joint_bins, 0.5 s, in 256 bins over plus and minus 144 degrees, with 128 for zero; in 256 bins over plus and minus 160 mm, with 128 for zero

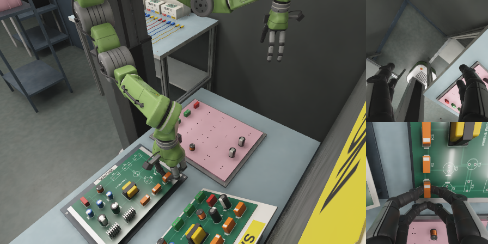R joints 14 -3 39 64 136 124 -61, 495 -303 27, 0 0 -100, -100 -6 0, 6, tips 19 -10 145, 18 12 145, -18 5 145, -18 -4 145. L joints 14 -16 76 58 105 165 -139, 473 294 191, 0 0 -100, 64 -77 0, 126, tips 18 74 147, 18 -74 147, -18 -74 147, -18 74 147. Torso joints 825. Base. Camera 829 -576 682, -49 50 -71, 73 68 -3

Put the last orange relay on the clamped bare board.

128 128 127 128 129 127 128 15 128 103 143 128 164 154 128 161 155 128 95 155 128 128 128 128 128 128 128 255 128 128 128 128 128 128 128 128 128 128 128 128 128 128 128 128
